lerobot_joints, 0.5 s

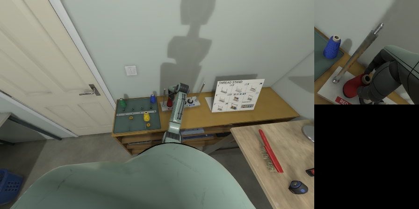R joints -8 27 87 17 -80 -25, 709 169 136, 1 1 -100, 81 58 1, 23, tips 20 25 149, 20 82 151, 8 54 75, -13 52 67. Torso joints 744. Base. Head 24 54. Camera 97 30 865, 54 24 -81, 41 -91 0
{"j1.pos": -8.3, "j2.pos": 26.7, "j3.pos": 86.8, "j4.pos": 16.9, "j5.pos": -79.6, "j6.pos": -25.1, "grip.pos": 20, "thumb_x.pos": 19.8, "thumb_y.pos": 25.3, "thumb_z.pos": 148.8, "index_x.pos": 20.1, "index_y.pos": 81.6, "index_z.pos": 150.5, "middle_x.pos": 8.3, "middle_y.pos": 53.7, "middle_z.pos": 75.5, "ring_x.pos": -13.3, "ring_y.pos": 52.2, "ring_z.pos": 67.0, "t1.pos": 744.3, "forward.pos": 0.0, "left.pos": 0.0, "turn_left.pos": 0.0, "pan.pos": 24.1, "tilt.pos": 53.7}

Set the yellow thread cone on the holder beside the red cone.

{"j1.pos": -7.1, "j2.pos": 25.4, "j3.pos": 98.6, "j4.pos": 17.3, "j5.pos": -89.9, "j6.pos": -23.1, "grip.pos": 36, "thumb_x.pos": 19.8, "thumb_y.pos": 14.8, "thumb_z.pos": 148.8, "index_x.pos": 19.3, "index_y.pos": 96.1, "index_z.pos": 149.6, "middle_x.pos": 8.3, "middle_y.pos": 52.6, "middle_z.pos": 88.3, "ring_x.pos": -13.3, "ring_y.pos": 49.4, "ring_z.pos": 78.0, "t1.pos": 744.3, "forward.pos": 0.0, "left.pos": 0.0, "turn_left.pos": 0.0, "pan.pos": 24.1, "tilt.pos": 53.7}
